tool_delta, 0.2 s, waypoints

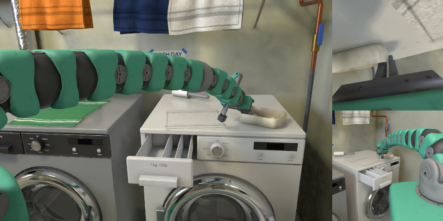R 306 335 1032, 52 58 63, -77 0 64, 8. Camera 1221, -1 30 95, 100 3 0

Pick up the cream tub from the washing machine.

R500500500500500500492
